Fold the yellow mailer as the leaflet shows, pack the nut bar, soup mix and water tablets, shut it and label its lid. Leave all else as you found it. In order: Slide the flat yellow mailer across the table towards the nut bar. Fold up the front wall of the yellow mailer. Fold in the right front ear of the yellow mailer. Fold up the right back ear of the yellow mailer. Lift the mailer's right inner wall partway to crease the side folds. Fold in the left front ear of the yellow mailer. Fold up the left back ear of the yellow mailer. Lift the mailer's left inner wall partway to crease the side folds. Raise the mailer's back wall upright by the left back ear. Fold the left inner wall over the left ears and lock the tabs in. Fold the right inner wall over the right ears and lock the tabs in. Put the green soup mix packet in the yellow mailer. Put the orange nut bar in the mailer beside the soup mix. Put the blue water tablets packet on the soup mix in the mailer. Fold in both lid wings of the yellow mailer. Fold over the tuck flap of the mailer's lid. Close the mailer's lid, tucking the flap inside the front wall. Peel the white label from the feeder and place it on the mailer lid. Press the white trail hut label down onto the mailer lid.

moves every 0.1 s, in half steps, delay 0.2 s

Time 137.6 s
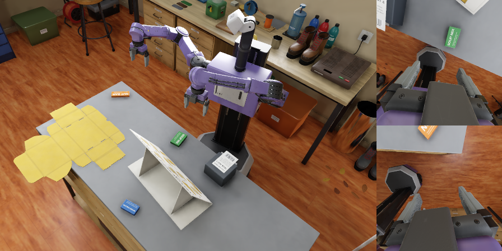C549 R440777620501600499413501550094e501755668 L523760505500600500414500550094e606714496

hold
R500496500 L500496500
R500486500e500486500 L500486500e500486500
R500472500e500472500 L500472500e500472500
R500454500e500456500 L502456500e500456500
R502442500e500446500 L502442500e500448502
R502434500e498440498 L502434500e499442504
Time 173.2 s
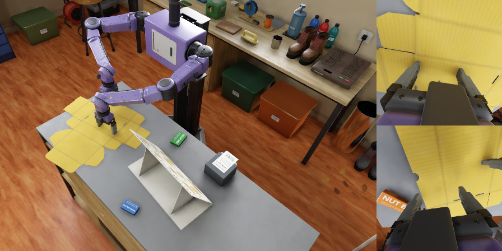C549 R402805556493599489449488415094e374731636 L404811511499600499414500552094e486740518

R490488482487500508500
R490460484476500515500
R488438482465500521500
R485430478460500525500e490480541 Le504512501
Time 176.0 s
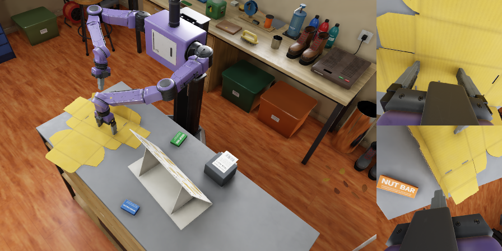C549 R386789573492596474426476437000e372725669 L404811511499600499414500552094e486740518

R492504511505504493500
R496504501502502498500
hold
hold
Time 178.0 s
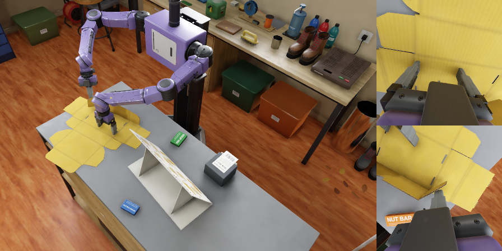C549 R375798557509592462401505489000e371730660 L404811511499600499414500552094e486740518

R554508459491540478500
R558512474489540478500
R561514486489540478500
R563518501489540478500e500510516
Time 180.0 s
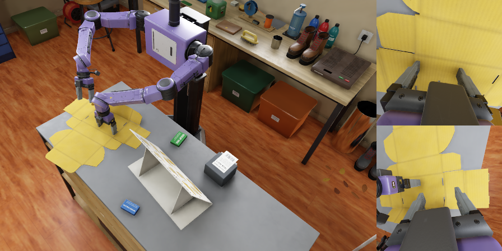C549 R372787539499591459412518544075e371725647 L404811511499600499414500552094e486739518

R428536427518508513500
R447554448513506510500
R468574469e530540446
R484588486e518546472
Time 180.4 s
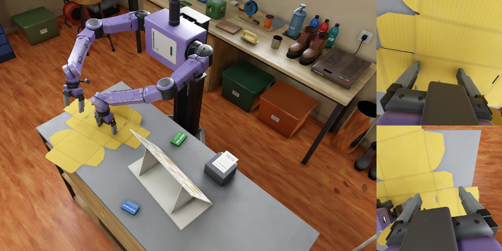C549 R358791525490595472413505550094e380727622 L404811511500600499414500552094e486739518

R493594495e511550481
R495570495
R496542497500500500500
R496518497
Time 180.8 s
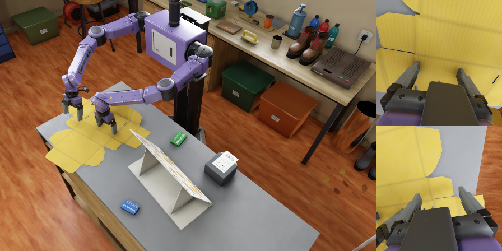C549 R356805524488596473414504550094e383734618 L404811511499600499414500552094e486740518

hold
hold
hold
hold
hold
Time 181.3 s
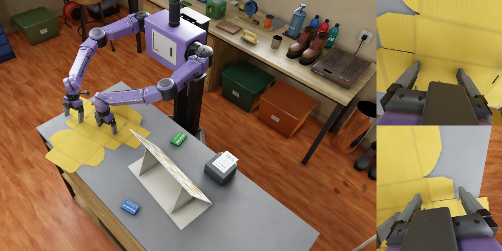C549 R356807524488595473414504550094e383735618 L404811511499600499414500552094e486740518

hold
R498506498
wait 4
R499518496498500500500
R501530494
R505532493
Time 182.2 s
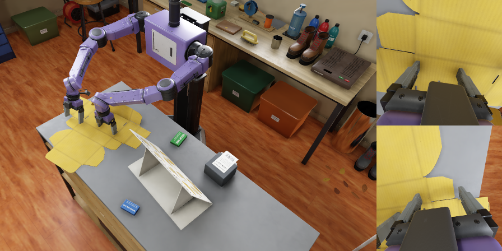C549 R356807524488595472414504550094e383735618 L404811511499600499414500552094e486740518

R507520491498500500500
R512510490
R514506488
R512502490
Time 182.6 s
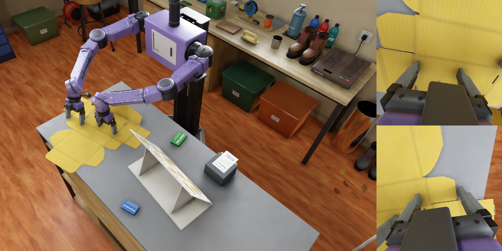C549 R357810523487595471414504551094e383736617 L404811511499600499414500552094e486740518

R507496491498498498500
R505486493499498496500
R507478491497496493500
R507474491495496491500
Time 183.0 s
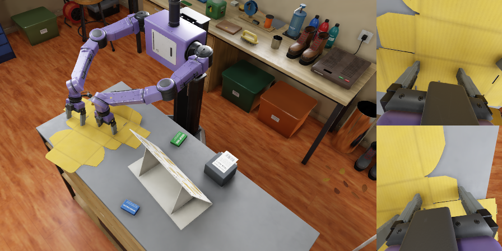C549 R358810523487595471414504550094e383736617 L404811511500600499414500552094e486740518

R509472491495496491500
R512470490494498489500
R512472490495496489500e494498513
R501486496
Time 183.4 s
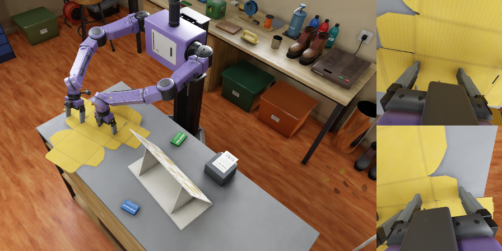C549 R359805523491595469413508549094e382734619 L404811511499600499414500552094e486740518

R490506503
R481534505498500498500
R483550506
R494544499
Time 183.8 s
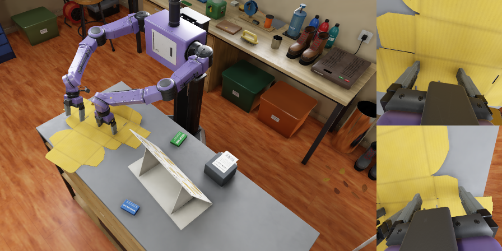C549 R359803523495594468413512547094e381734620 L404811511499600499414500552094e486740518

R505524493499498496500
R512490490492494487500
R511464494487490476500
R515444492481488467500
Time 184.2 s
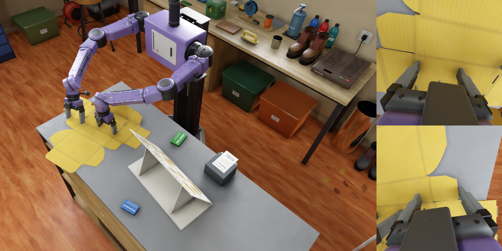C549 R358808523497594466413514547094e382737620 L404811511499600499414500552094e486740518

R522436489477486462500
R528438486477486460500e491514519
R535446481479486463497
R544460474482486467500
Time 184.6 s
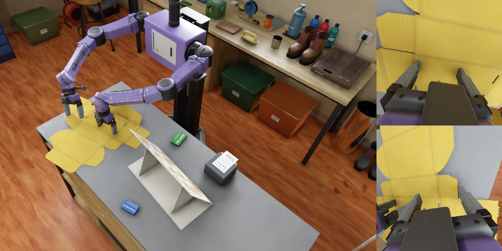C549 R361798523517588456415535538094e379737625 L404811511499600499414500552094e486740518

R547472468486490474465
R550496465490494482500
R546518464495496491470
R535542467
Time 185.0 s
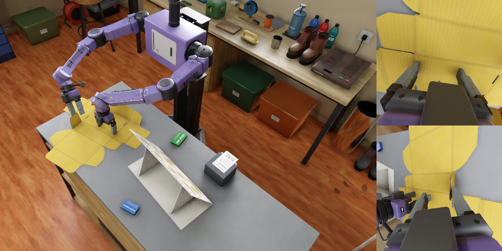C549 R368792519532581450419551529058e380739624 L404811511499600499414500552094e486740518

R529558470498500498497
R522568475
R519568480
R514550488
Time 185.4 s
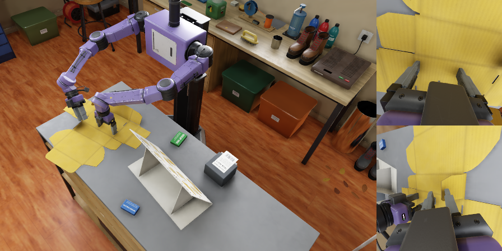C549 R375799514535579449420553528028e383743619 L404811511499600499414500552094e486740518

R505524493
R494482499e493494505
R488446502502500500503e486480512
R478418509
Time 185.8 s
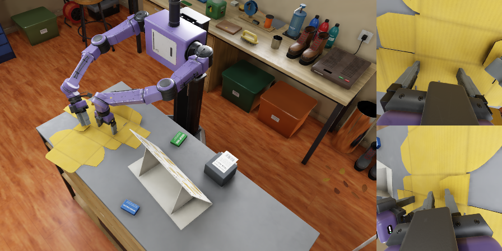C549 R376805513535579449420553528028e385745618 L404811511499600499414500552094e486740518

R471412518504500499520
R453426544515500496500
R435448570525500494520
R420464590531500492500
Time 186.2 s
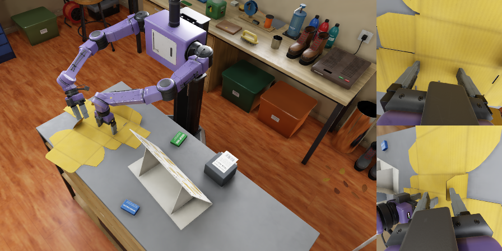C549 R372791516535580451420553529051e381739621 L404811511499600499414500552094e486740518

R415472599535502493521e490472511
R417478601536502491500e496476501
R421486602536502491500e500484498
R435510600527500494500e489498521
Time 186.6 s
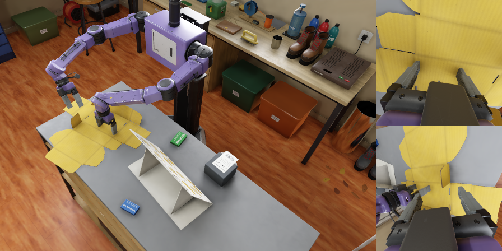C549 R362785529537585463422550538092e379734623 L404811511499600499414500552094e486740518

R450538598517500496500e476512555
R466566596
R475584589
R484590566
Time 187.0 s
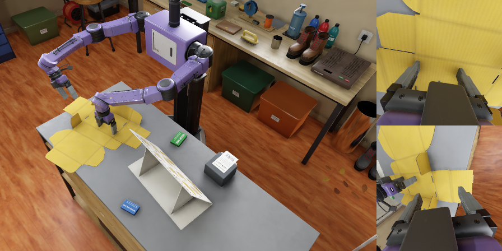C549 R352786546540588475424547545092e377733627 L404811511499600499414500552094e486740518

R490588541
R495564518
R497538506
hold
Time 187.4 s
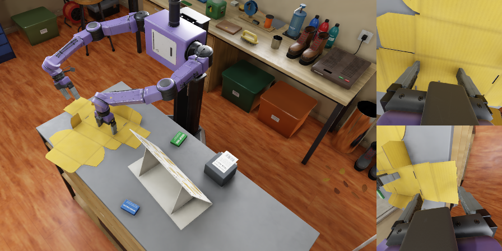C549 R349802558540588475424547545092e374739639 L404811511499600499414500552094e486740518

hold
hold
R501516492500500498500
R505528491499500496500
R510540487
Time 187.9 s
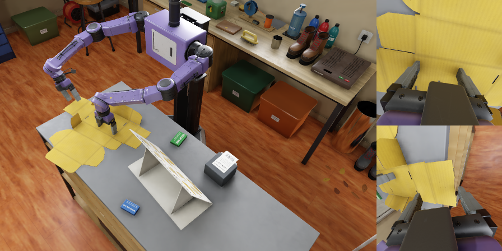C549 R349803558540588475424547545092e374739639 L404811511499600499414500552094e486740518

R510540487499500496500
R514528486499498496500
R514514486
R512488488e501504508
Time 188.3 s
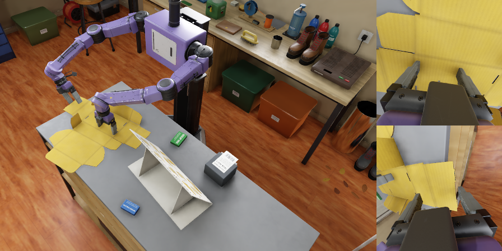C549 R351807557542587475425549545092e375742637 L404811511499600499414500552094e486740518

R509470491e494492511
R507456491e494486515
R512450488
R518448484
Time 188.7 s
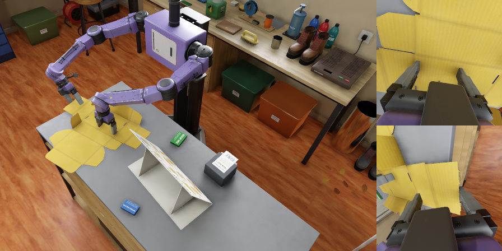C549 R353807555543587475425550544093e375743637 L404811511500600499414500552094e486740518

R523444479498500498500
R532438476499500496500
R536432473497500495494
R545430468497500493500
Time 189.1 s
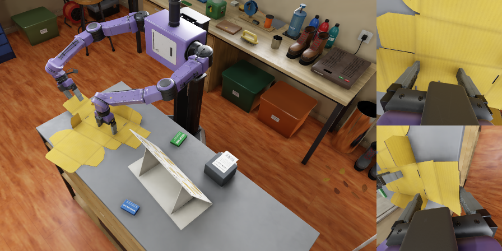C549 R356797554543587474425550544092e373737640 L404811511499600499414500552094e486740518

R550432465497500492489
R556442462497500493500e500486498
R560452460497500493495
R554468463
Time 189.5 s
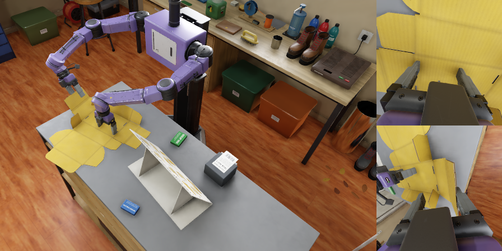C549 R362787550545585473427552544076e373734640 L404811511499600499414500552094e486740518

R536478473500500498485
R501484492503500505500
R468484512506500511491
R448482525512500518500
